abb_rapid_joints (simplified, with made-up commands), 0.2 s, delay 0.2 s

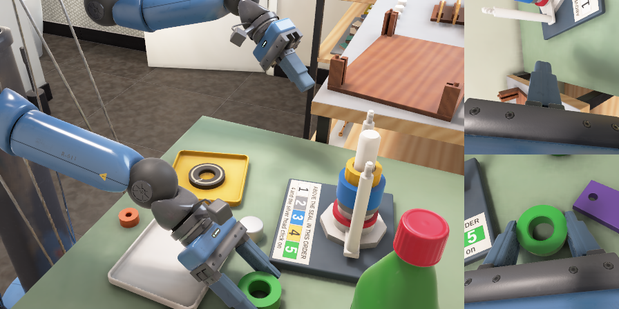R joints 3 -5 83 -20 -26 -156, 557 -273 866, 78 -19 -60, -24 -97 0, 63. L joints -1 -5 109 31 -57 53, 555 108 1021, 70 -45 -56, -47 30 -83, 0. Torso joints 806. Base. Camera 644 -693 1418, -23 78 -58, 96 28 -1
T_ROB_R: MoveAbsJ [2.9,-5.4,82.9,-19.8,-26.1,-155.6], v10, fine, tool0;
T_ROB_R: g_MoveTo 63.3;
T_ROB_L: MoveAbsJ [-1.4,-5.4,109.4,31.1,-56.7,53.0], v10, fine, tool0;
T_ROB_L: g_MoveTo 0.0;
Set_torso [805.9];
Set_base [0.0,0.0,0.0];

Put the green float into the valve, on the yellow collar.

T_ROB_R: MoveAbsJ [2.8,-6.6,88.3,-17.3,-30.2,-158.4], v150, fine, tool0;
T_ROB_R: g_MoveTo 58.4;
T_ROB_L: MoveAbsJ [-1.4,-5.5,109.5,31.1,-56.7,52.9], v10, fine, tool0;
Set_base [-0.2,0.0,0.0];
